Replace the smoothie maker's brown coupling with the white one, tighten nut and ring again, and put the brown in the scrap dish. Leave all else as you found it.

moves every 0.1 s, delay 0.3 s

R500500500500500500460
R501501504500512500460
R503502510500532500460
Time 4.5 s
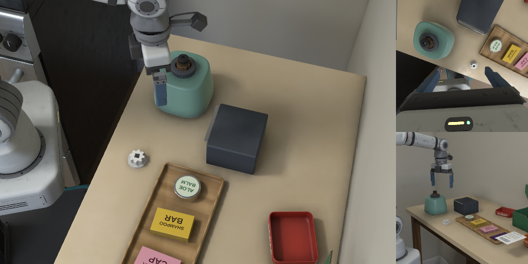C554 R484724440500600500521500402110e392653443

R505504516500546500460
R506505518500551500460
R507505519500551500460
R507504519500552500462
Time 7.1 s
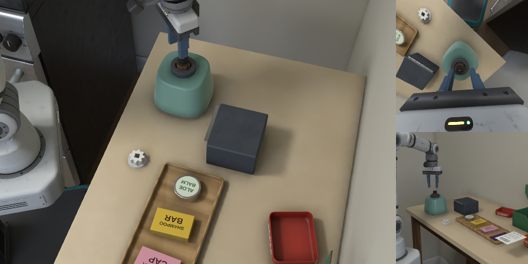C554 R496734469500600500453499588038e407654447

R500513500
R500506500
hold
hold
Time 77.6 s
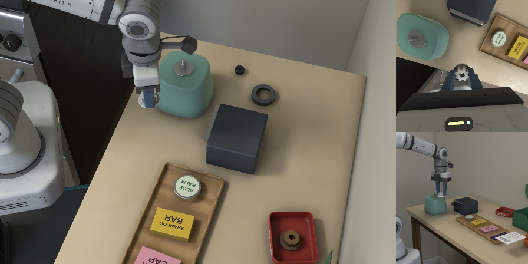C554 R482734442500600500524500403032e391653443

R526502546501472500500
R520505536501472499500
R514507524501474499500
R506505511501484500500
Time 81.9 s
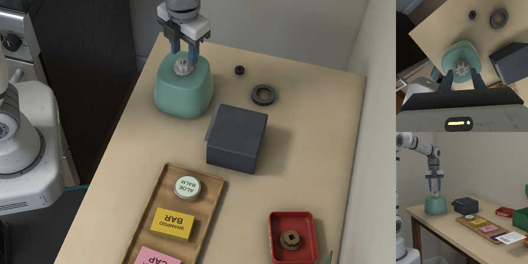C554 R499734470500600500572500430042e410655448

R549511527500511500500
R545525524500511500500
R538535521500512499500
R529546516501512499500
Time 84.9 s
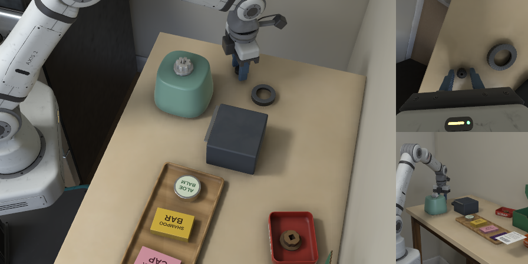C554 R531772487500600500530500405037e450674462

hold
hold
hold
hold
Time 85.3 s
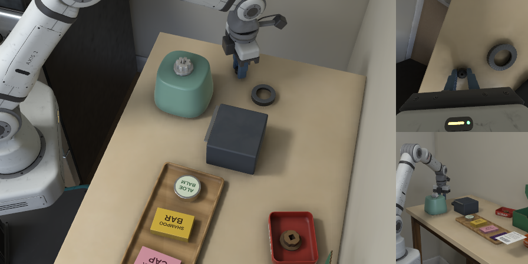C554 R531772487500600500530500405023e450674462

R500491500500493500500
R500481500500484500500
R499469500500470500500
R497463499500459500500
R495460497500453500500
R492460495500452500500
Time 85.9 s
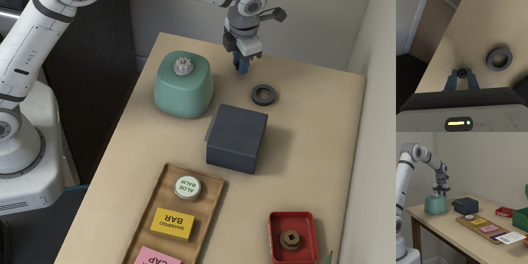C554 R531765487500600500550500413023e448672461

R489462494500452500500
R485464493500451500500
R480467490500451500500
R476471487500451500500
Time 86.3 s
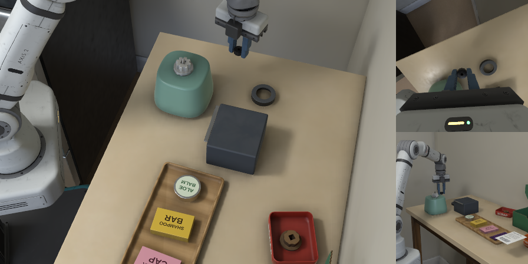C554 R528750486500600500592500462023e441668459

R472476484500452500500
R469482482499452500500
R466488481499452500500
R465493481500451500500
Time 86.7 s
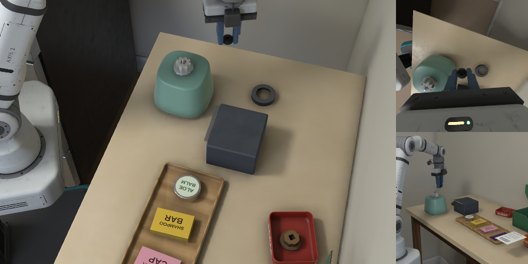C554 R519738481500600501596500528023e431662455

R465498481500451500500
R466501482500451500500
R473504485500452500500
R481506489500455500500
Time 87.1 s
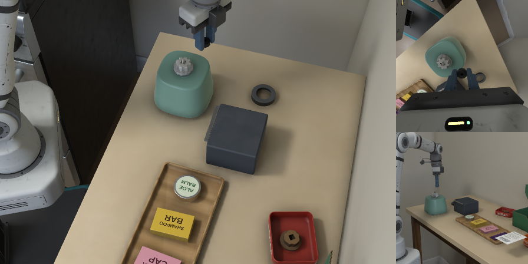C554 R505734473500600500557500582023e417656450

R491505494499470500500
hold
hold
hold
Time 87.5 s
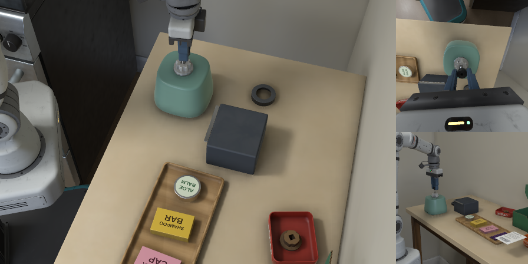C554 R497736468500600500503500600023e409654447

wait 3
R500501500
R499503500
R499505500
R500505500
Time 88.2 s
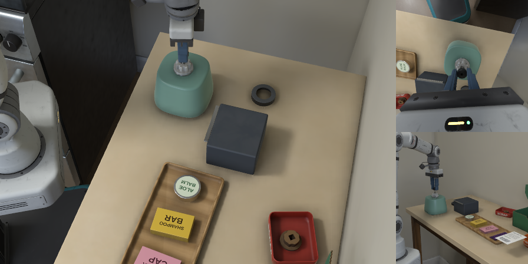C554 R497736468500600500501500600023e409654447

R501505500
R500505500
R500505500
R500505500
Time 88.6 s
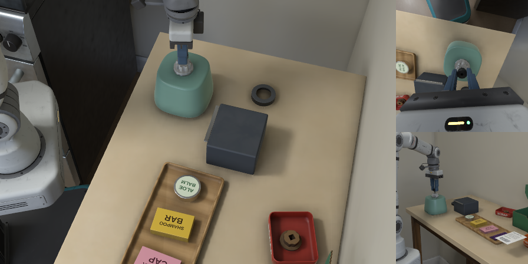C554 R497738468500600500501500600023e409655448

R500504500
R500502500
hold
hold
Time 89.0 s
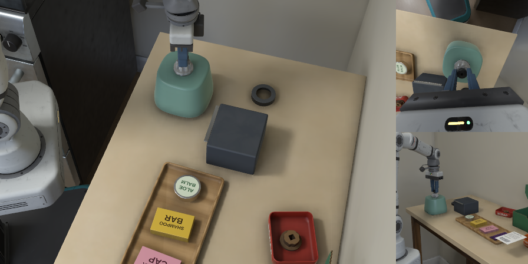C554 R497740469500600500501500600023e410655448

R500502500500523500500
R500502500500546500500
R500502500501559500500
R500502500501560500500
R500502500500560500500
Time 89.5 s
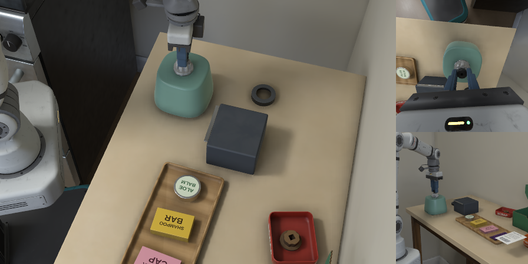C554 R497740469500600500530500595023e410655448

R500502500500560500500
R500502500501560500500
R500502500501561500500
R500502500500561500500
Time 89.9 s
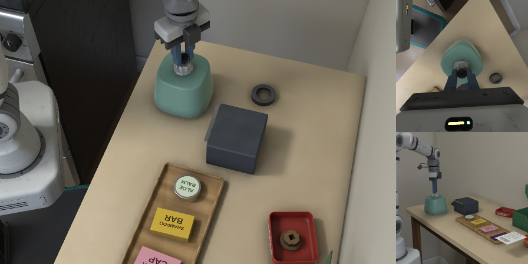C554 R497740468500600500590500543023e410655448

R500502500500560500500
R500502500500560500500
R500502500500560500500
R500502500501561500500
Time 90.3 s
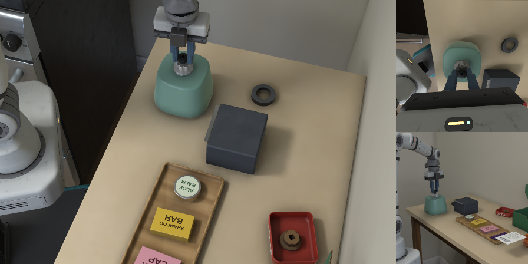C554 R497740468500600500593500463023e409655448

R500502500501561500500
R500502500500560500500
R500502500500560500500
R500502500501560500500
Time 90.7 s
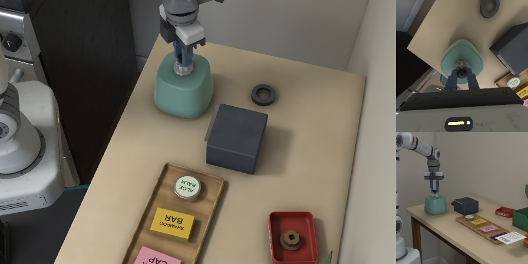C554 R497740469500600500535500406023e409655448

R500502500501561500500
R500502500501561500500
R500502500501561500500
R500502500501560500500
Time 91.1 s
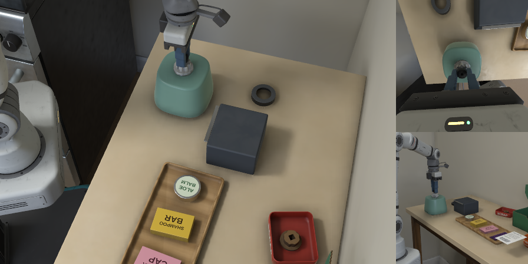C554 R497740469500600499455500411023e409655448

R500502500501560500500
R500502500501560500500
R500502500500561500500
R500502500500561500500
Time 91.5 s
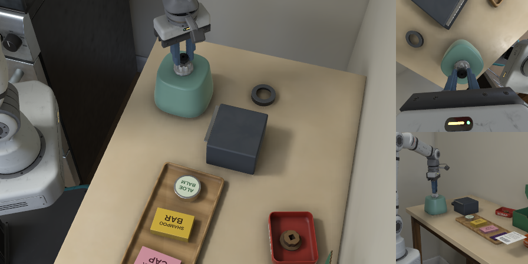C554 R497740469500600500404500472023e410655448

R500502500500560500500
R500502500500560500500
R500502500500557500500
R500502500500538500500
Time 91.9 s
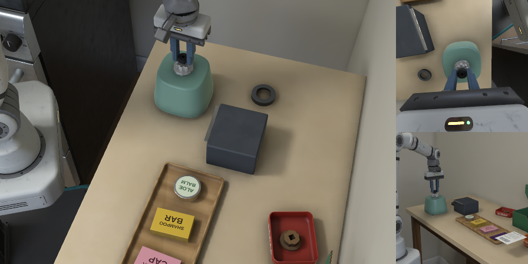C554 R497740469500600500415500552023e410655448

hold
R500502500500503500500
hold
hold
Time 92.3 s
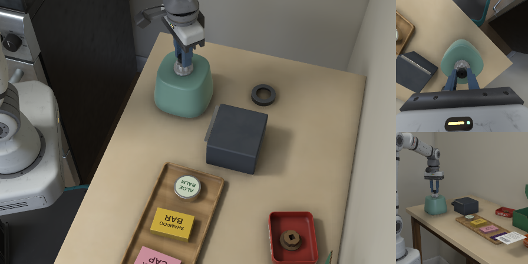C554 R497740469500600500453500588023e410655448

R500500500
hold
hold
hold
R500500500500500500510
R500500500500500500509
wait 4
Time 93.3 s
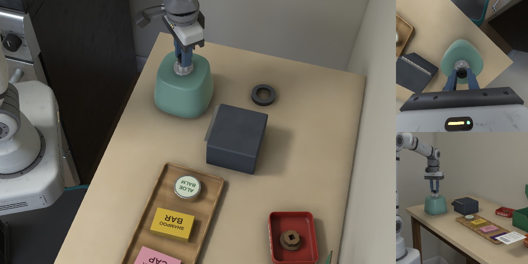C554 R497740469500600500453500588028e410655448

R500500500500492500500
R500501500500470500500
R500501500500451500500
R500501500500441500500
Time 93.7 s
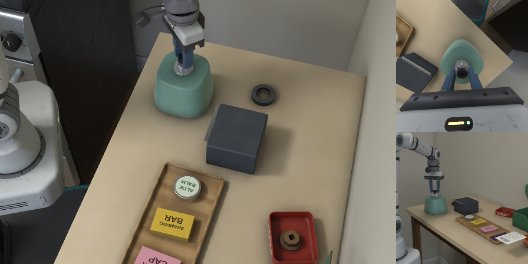C554 R497740469500600500450500587032e410655448

R500500500500440500500
R500500500500440500500
R500500500500440500500
R500500500500439500500
